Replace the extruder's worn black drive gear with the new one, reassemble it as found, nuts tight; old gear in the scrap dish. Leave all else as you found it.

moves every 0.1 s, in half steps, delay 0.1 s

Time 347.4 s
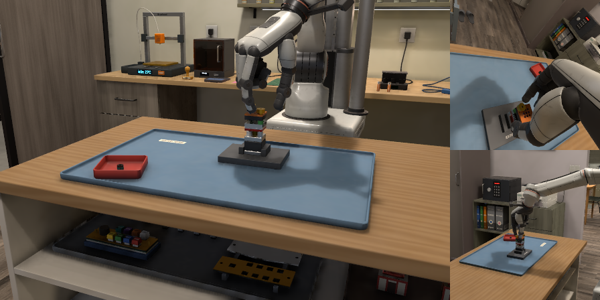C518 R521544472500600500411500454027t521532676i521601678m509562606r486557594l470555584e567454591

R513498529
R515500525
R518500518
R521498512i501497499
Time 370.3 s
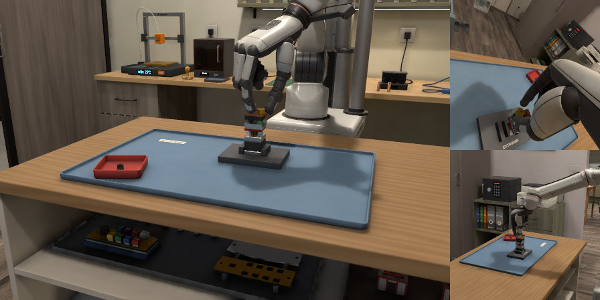C518 R518545471491599495412490453011t522543676i522588678m509562605r486557594l470555585e568454592

Rt499504500i500496500
Rt500499500
Ri500496501
Ri500496501
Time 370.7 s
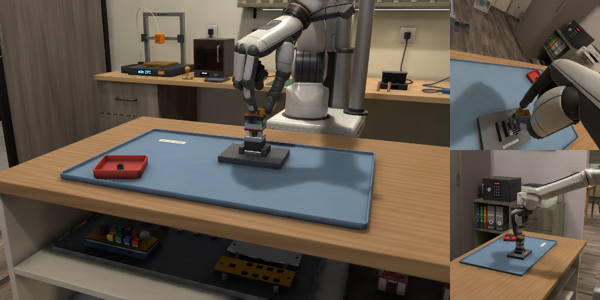C518 R518545471491599495412490453005t521546677i522584678m509562605r486557594l470555585e568454592

Ri501495500
Rt500504499i501495498
Rt501513497i502488495m500500497r500500497l500501497
Rt501520494i503481492m500499495r500500496l501500496
Rt502521494i504479492r500500496l501501496
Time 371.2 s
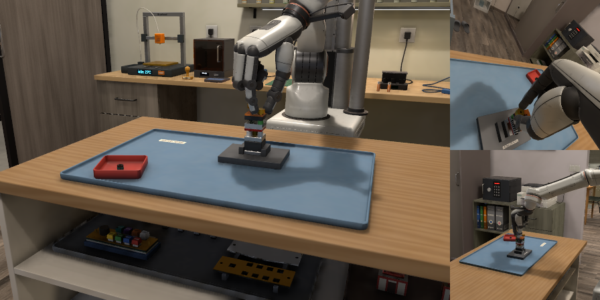C518 R518545471491599495412490453005t522545676i523581678m509562605r486557594l470555585e568454592

Rm500500495r500500496l501501496
Rm500500495r500500496
Rm500500496r500501496l501501497
Rm500500496r500501496l500501497
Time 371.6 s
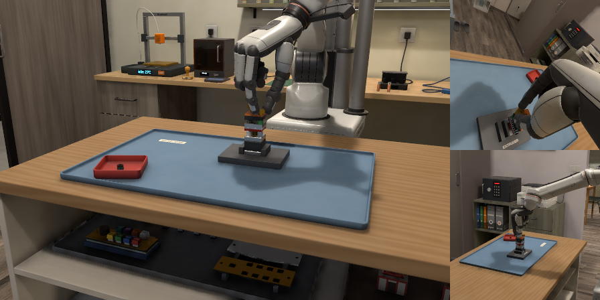C518 R518545471491599495412490453002t522547676i524580678m509562598r486557587l470557579e568454592

Rm500500496r499501496l500501497
Rm500500496r499501496l500501497
R500498502500504500500m500501496r499501496l500501497
R500498502500508500500
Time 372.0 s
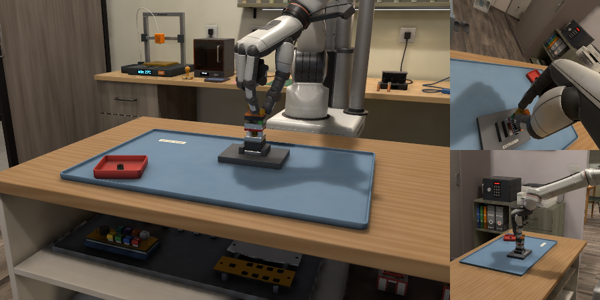C518 R518545471491599495412490453002t522547676i524580678m509562593r486558583l470558575e568454592

R502498502500514500500m500502498r500502498l500501498
R500498502500520500500
R500498502500524500500
R500498502500528500500
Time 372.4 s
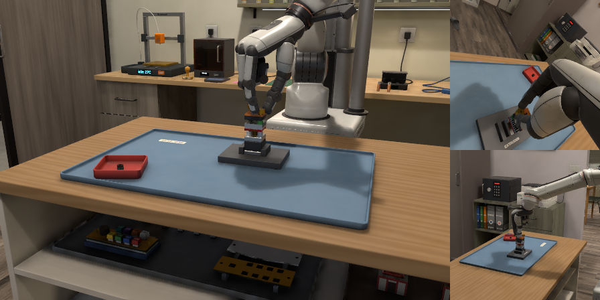C518 R518545471491599496408490463003t520548676i524580678m509564590r486560580l469560572e568455589

R500498502502530500500t505520494m500500499r499501500
R500498502502530500500
R502498504500530502500
R500500504500530502500t508520493
